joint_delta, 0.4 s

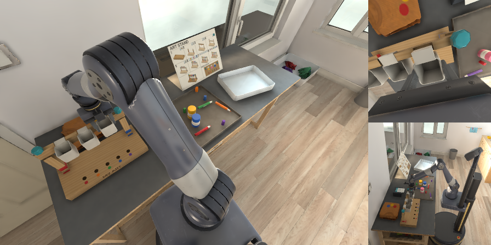R joints -23 40 75 0 65 15, 525 196 225, 0 0 -100, 13 -99 0, 57. Torso joints 527. Base. Camera 4 116 784, 51 -31 -80, -52 -86 0

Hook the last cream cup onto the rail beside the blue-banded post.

R503512488500500497494 B500500500
